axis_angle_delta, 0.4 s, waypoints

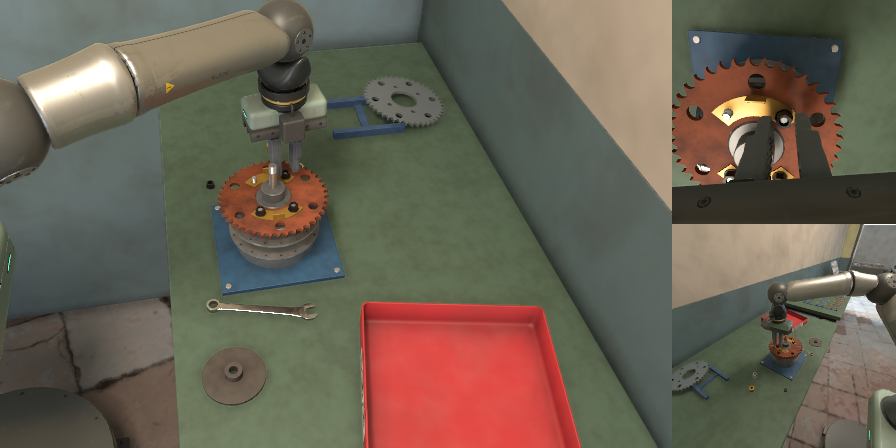R 601 54 133, 0 0 -100, 99 15 0, 17. Camera 487 -669 777, 18 66 -73, 97 -22 4

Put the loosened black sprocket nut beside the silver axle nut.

position: 0.0 0.1 0.0; rotation: 0.00 0.00 -1.00 50.6
